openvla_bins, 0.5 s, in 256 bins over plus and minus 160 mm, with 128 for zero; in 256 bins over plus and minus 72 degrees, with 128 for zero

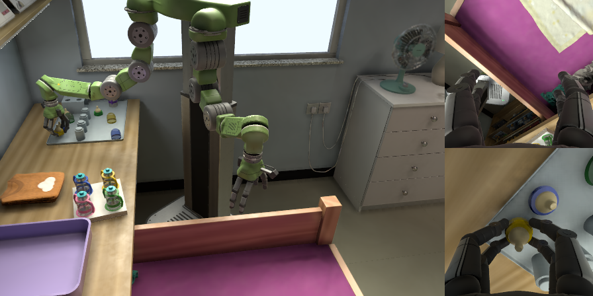R -829 -84 1825, -3 84 54, 56 -44 71, 32, tips 19 -23 146, 18 24 146, -18 23 146, -18 -24 146. L 90 158 1206, -3 84 54, -58 43 -69, 126, tips 18 74 147, 18 -74 147, -18 -74 147, -18 74 147. Base. Camera 977, 3 -84 -54

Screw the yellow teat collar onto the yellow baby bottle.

129 121 123 128 128 128 34 128 128 128 128 128 128 128 128 128 128 128 128 128 128 128 128 128 128 255 128 128 128 128 128 128 128 128 128 128 128 128 128 128 128
